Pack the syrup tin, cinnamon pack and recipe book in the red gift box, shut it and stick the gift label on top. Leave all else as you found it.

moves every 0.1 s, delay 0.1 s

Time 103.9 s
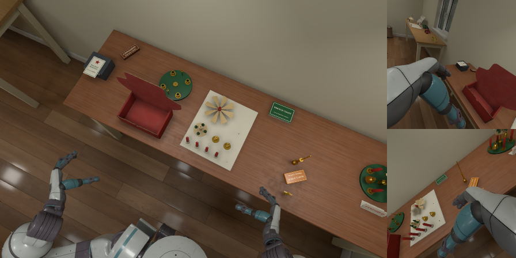C573 R557760255441556558580537546119t521486652i530630654m506630655e634788148 L386744287554563556573498431119t521513652i530370654m506370654e310788185

hold
R500499500 L500499500
R500496499e499498501 L500496500e500495497
R499492499e499495502 L500492499e499490495
R499488499e498492501 L499489499e498486495
R500485499e497488500 L499486499e497482495
R500482500e496485499 L499482499e497478495
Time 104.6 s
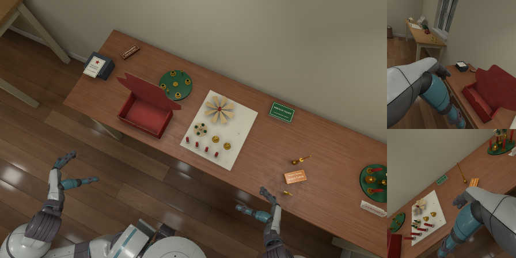C573 R557758255441556558580537547119t521486652i530630654m506630655e634786149 L386742287554563556573498431119t521513652i530370654m506370654e309784184

R499479500e496482500 L500479499e496474496
R499475500e496479500 L500476500e497468491
R500474500e496479500 L499474499501500499500e498466486
R501474499e496479499 L497471495e498471486
R500477499e496480497 L495473493502500499500e497479490
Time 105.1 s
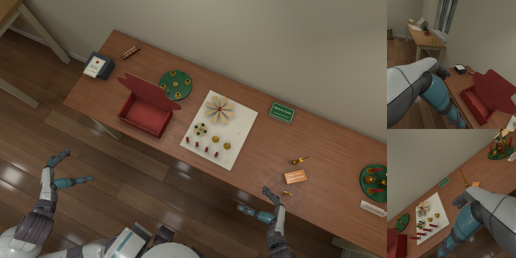C573 R557745254441556557580537547119t521486652i530630654m506630655e632776149 L385729286555562556573498431119t521513652i530370654m506370654e308769180

R499479500e496480497 L494473492502500499500e497483493
R499479501501500499500e496479496 L495474493502500498500e497484494
R500480500e497481496 L496476493502500498500e497485495
R501480500e497481498 L496476493502500499500e497486496
R500481500e497483499 L496478494502500499500e497488497
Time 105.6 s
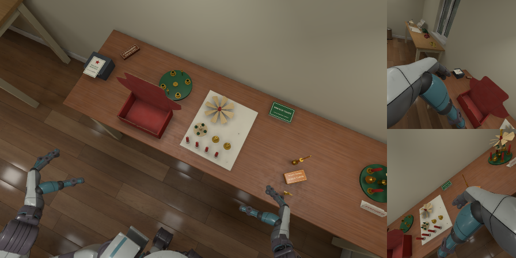C573 R557733254441556558581536547119t521486652i530630654m506630655e630765147 L383715282556559558573498431119t521513652i530370654m506370654e306759176

R500482500e497483498 L496479494e497487497
R500482500e497482498 L496480494501500499500e497487496
R500483500e497483498 L496480494502500499500e498488496
R500480500e497481499 L496478494502500499500e498487496
R500480500e497481499 L496477494502500499500e498486497
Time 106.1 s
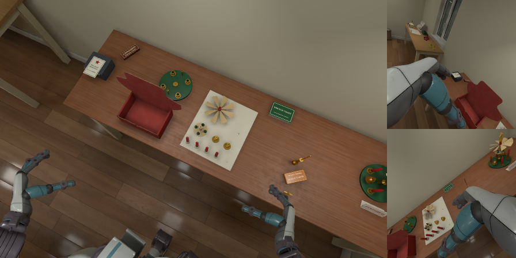C573 R557723254441556558581536547119t521486652i530630654m506630655e628756146 L381704279557556560573499431119t521513652i530370654m506370654e305752174

R500480500e497481499 L496477494e498486498
R500482500e497482499 L496480495501500499500e498487497
R501480501e498481500 L496479495502500499500e498487497
R501480501e498482500 L497479495502500499500e498488498
R500481500e498482500 L497479495501500499500e498487498
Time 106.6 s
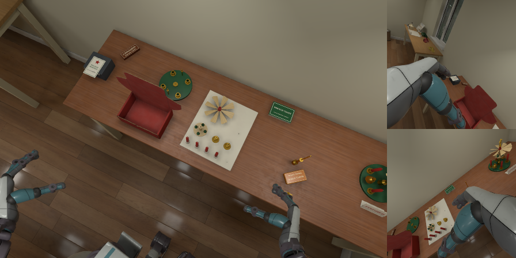C573 R557713254441556558581536547119t521486652i530630654m506630655e627746146 L378692276558554561573500431119t521513652i530370654m506370654e304745172

R500484500e498484499 L498483497501500499500e499488498
R500483500e498484500 L501484502500500500500e498481500
R500483500e498484500 L504486507499500501500e496473503
R500480500e498482501 L511486517496500502500e495455508
R500482500e498483501 L514489522495500503500e494449511
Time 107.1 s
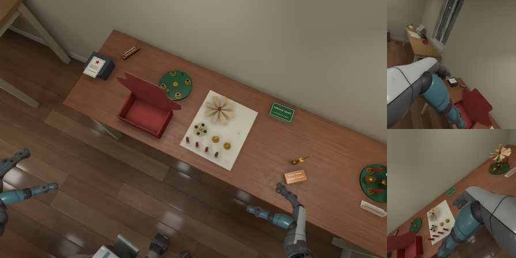C573 R557703254441556558581536547119t521486652i530630654m506630655e626737146 L378683276558553562573500431119t521513652i530370654m506370654e302735172

R500482500e498482500 L517491524495500503500e495447514
R500482501e498482499 L514492519495500503500e497452511
R500481500e498482500 L509490511496500503500e498460507
R500481499e498483500 L503486504e498472502
R500479499e498481500 L500482501e498477500
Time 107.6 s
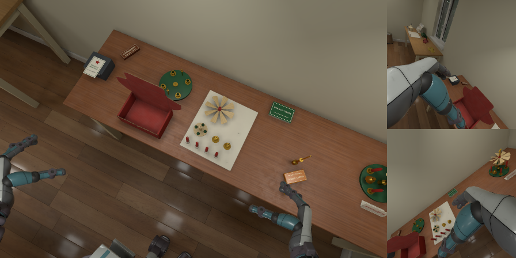C573 R557694255441556558581536547119t521486652i530630654m506630655e625728146 L385678286555562556573498431119t521514652i530370654m506370654e300709178

R500478500e498480499 L500480500e498478500
R500479500e498480499 L500480500e498478501
R500481500e498481499 L500480500e497479501
R500480500e497481499 L500480500e497478501
R500478500e497479498 L500478500e497475500
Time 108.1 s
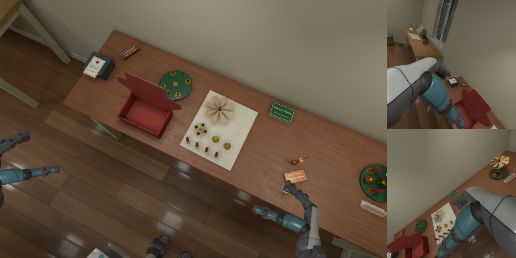C573 R557683254441556558581536547119t521486652i530630654m506630655e624718145 L385668286555562556573498431119t521514652i530370654m506370654e299697178

R500478500e497478497 L500478500e497474500
R500479500e497479497 L500479500e497474498
R500480500e496480497 L500480500e498470492
R500482500e496480495 L500481500e499465487
R500486500e495482492 L500484500e498465486
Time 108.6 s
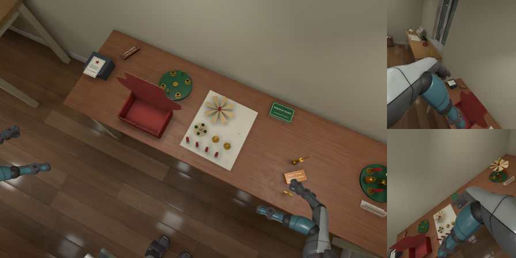C573 R557672255441556558581536547119t521486652i530630654m506630655e622707144 L385657286555562556573498431119t521514652i530370654m506370654e298683177

R501490500e496487494 L500488500499500500500e499471488
R501494501499500501500e497493498 L500492501e500478490
Re498499502 L501497502e502486492
R500498501 L501498502e501493494
R500500500
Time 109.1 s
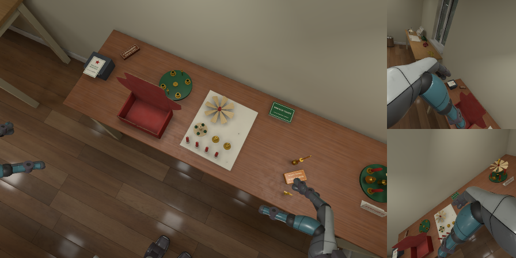C573 R557667255440556557580537547119t521486652i530630654m506630655e620702142 L385651287554563556573498431119t521514652i530370654m506370654e297669172

hold
hold
hold
R500499500 Lm500501500
Li498500500m500515501
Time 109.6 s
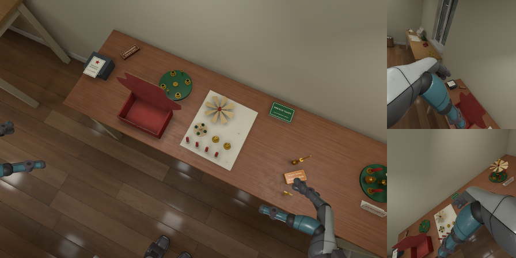C573 R557667255440556557580537547119t521486652i530630654m506630655e620702142 L386651287554563556573498431119t521514652i530370654m506370654e298668171

Li495500500m500553484
Li493500499m502569455
Li494500499m503553446
Lm502522461
hold
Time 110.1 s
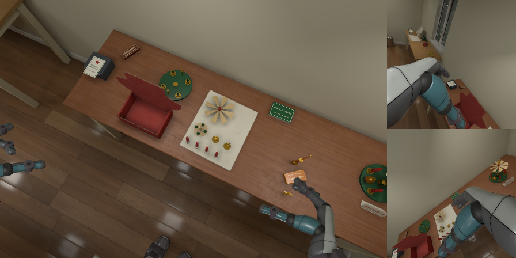C573 R557667255440556557580537547119t521486652i530630654m506630655e621702142 L386651287554563556573498431088t521514652i523371653m507441614e298668171

L500500500m500502492
Lm500500494
hold
L502500500499501499500
L505501501499501498500
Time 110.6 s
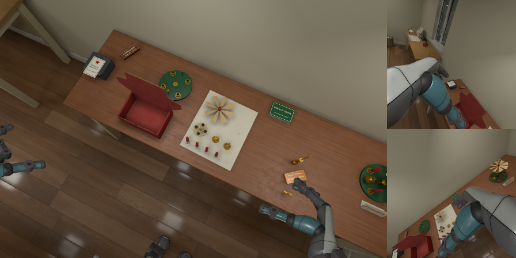C573 R557667255440556557580537547119t521486652i530630654m506630655e621702142 L386651287554563556573498431085t521514652i522371653m508446593e298668171

L509502502498501495500e500495503
L514503503497502493500e501492505
L519503503495503490500e500491508
L524504504494503487500e500490512
L527505504492502485500e501488513
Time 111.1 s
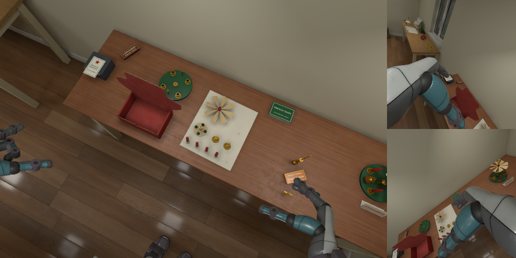C573 R557667255440556557580537547119t521486652i530630654m506630655e620702142 L392652288562559551570487429085t521514652i522371653m508446593e298666174

L530506504490502483500e501487515
L534506503488502481500e500487519
L536505503486502478500e501486520
L538506503484501476500e502485522
L540506503481500474500e502485524
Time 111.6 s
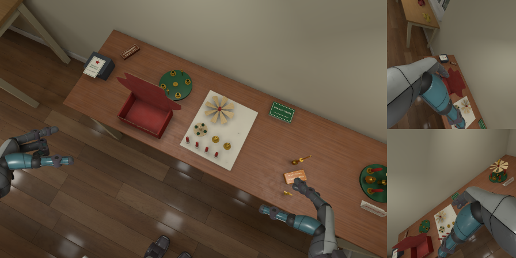C573 R557667255440556557580537547119t521486652i530630654m506630655e620702142 L410654289581544539558453433085t521514652i522371653m508446593e298658183

L541506502478498473500e503486527
L541506502475497472500e504487529
L540505503472495472500e505487531
L539505505469494471500e505488533
L538506506465492471500e506490535
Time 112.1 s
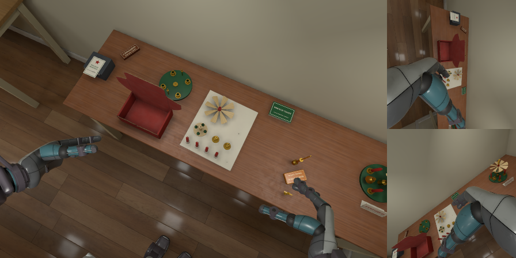C573 R557667255440556557580537547119t521486652i530630654m506630655e621702142 L430656290593518531530413460085t521514652i522371653m508446593e300649197

L536506508462490471500e507492536
L534507510459488472500e507495537
L531509513457487473500e507497537
L529511515455486474500
L526513518453484476500
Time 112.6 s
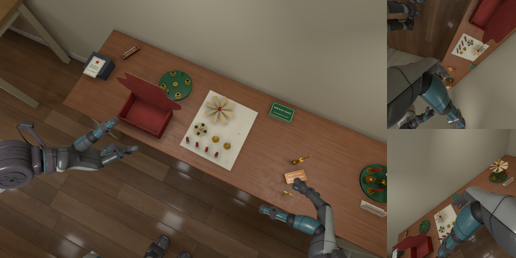C573 R557667255441556557580537547119t521486652i530630654m506630655e620702142 L449658295589495546481405526085t521514652i522371653m508446593e305644215

L524517520451483477500
L521521521449483478500
L519525523448482479500
L516528524448481481500
L513532524448481482500
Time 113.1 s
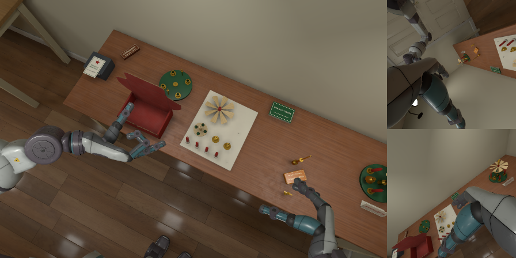C573 R557667255441556557580537547119t521486652i530630654m506630655e620702142 L462670308568518571432481570085t521514652i522371653m508446593e310646234

L511535523449481483500
L509539523450480484500
L507541522451480486500
L504544520452480487500
L502545517454479488500
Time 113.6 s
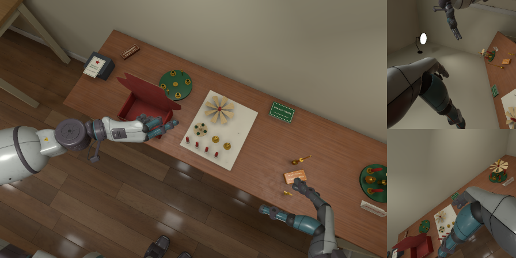C573 R557667255441556557580537547119t521486652i530630654m506630655e620702142 L467691320556562555418553523085t521514652i522371653m508446593e315653250

L501546515456479489500
L499546512458480491500
L497546510461480492500
L496545507464481493500e505517512
L496543505467482494500e503514510
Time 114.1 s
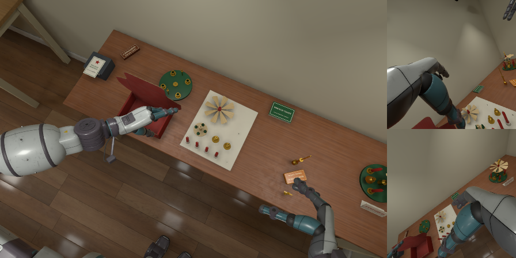C573 R557667255441556557580537547119t521486652i530630654m506630655e620702142 L467716325556581517436556448085t521514652i522371653m508446593e317663259

L495540503470483496500e503515509
L495536501473484497500e501516507
L495533500476486497500e502513506
L495529499480488498500
L495524498484490499500
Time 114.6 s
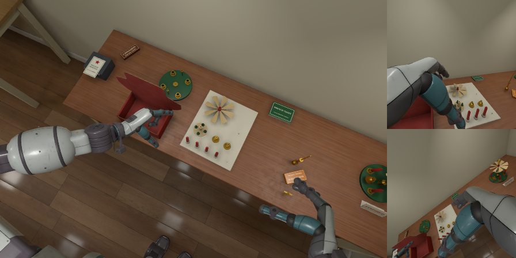C573 R557667255440556557580537547119t521486652i530630654m506630655e620702142 L465737325563577491461521410085t521514652i522371653m508446593e319670263

L496518498487492499500
L497515498490494500500
L498510499494496500500
L499504500497498500500
L499501500
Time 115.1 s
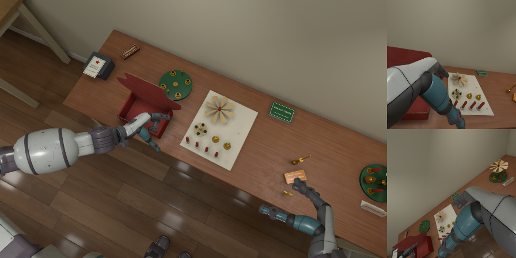C573 R557667255440556557580537547119t521486652i530630654m506630655e621702142 L463746324566573483474501403085t521514652i522371653m508446593e319675264

hold
hold
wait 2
Ri498500500m500488500
Ri495500500m500458491
Ri493500499m501433464
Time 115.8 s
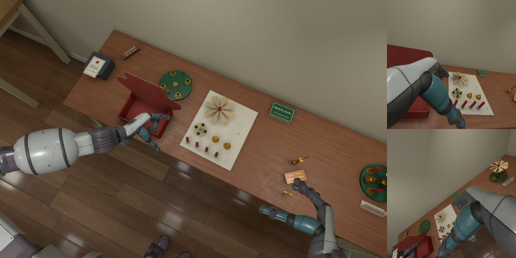C573 R557667255440556557580537547119t521486652i529630654m506627655e621702142 L463746324566573483475500403085t521514652i522371653m508446593e319674264

Ri494500499m503442446
Rm501470455
Rm500492479
Rm501497491
Rm501499494
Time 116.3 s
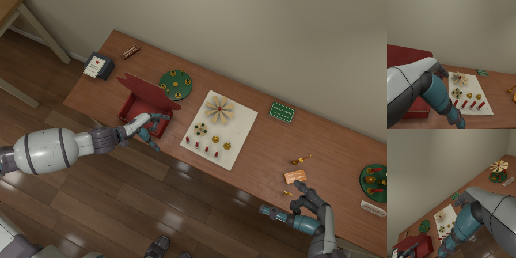C573 R557667255440556557580537547085t521486652i522629653m508555599e621702142 L463746324566573483475500403085t521514652i522371653m508446593e319674264

R501501501t500501500i500492502m501500495 L502500500t500499500i500508502
R505509503500498497500t500504501i500488502 L510503502t500496501
R510519505499494494500t500508501i500486501 L519506504t500495501
R513526507499492493500t500510501i500489500 L525509506t500493501
R514527507499492492500t500511500 L529509506t500494501i500504501e515581510
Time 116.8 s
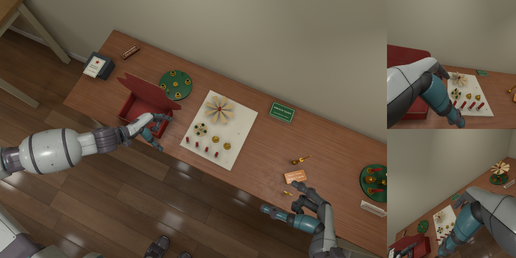C573 R559671255441559555580534550075t522490653i522617655m509554593e620704140 L466747325566573483475500403078t522510653i522378654m508446593e320686266

R514527507499492492500t500510500i500495500 L532508505t500498500i499500500
R516529507499491491500t500510500i500495500 L536508505501501500500t500499500
R519536508499489489500t500506500 L542513506501501501500i500499500
R521540510499488488500t500505500 L548514508
R522543511499487488500i500496500m500500499 L551515509501501500500
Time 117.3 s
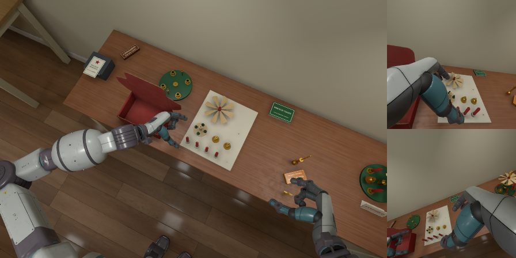C573 R567687259443570543575523563054t522506653i522607654m509554593e620710134 L484753328565573482474500404073t522505653i521379655m508446593e333725273

R522544511499487487500i499500500m499500500 L552516509
R521543510499487487500m499500500 L551515508
R520543510499487487500m500500501 L550515507500500500500
R521543510499487487500m501500500 L550515508e552525513
R521544510499487487500 L551515509501500500500
